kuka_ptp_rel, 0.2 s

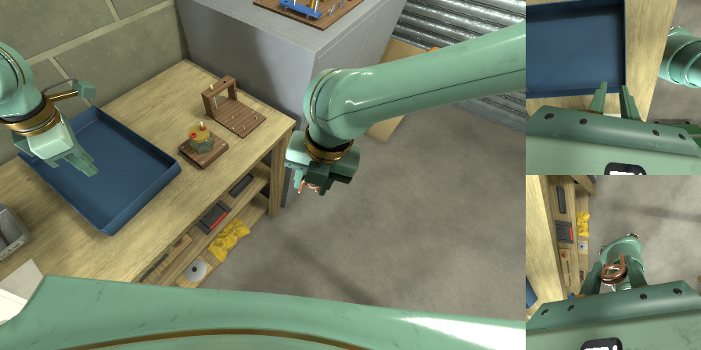R joints 106 24 -112 120 114 -83 132, 355 -70 174, 0 0 -100, -24 -97 -1, 40. L joints 55 82 -54 123 118 -109 27, 355 386 189, 0 0 -100, -74 -67 0, 24. Torso joints 376. Base. Camera 122 6 577, 52 5 -85, 9 -100 0

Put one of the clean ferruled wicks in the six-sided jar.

R: PTP_REL {A1 0.30, A2 0.05, A3 0.11, A4 0.15, A5 0.29, A6 -0.11, A7 0.06}
R: GRIP(30.2)
L: PTP_REL {A1 9.14, A2 -8.37, A3 -7.35, A4 -0.05, A5 1.70, A6 -5.73, A7 15.84}
SET_torso({t1 -1.7})
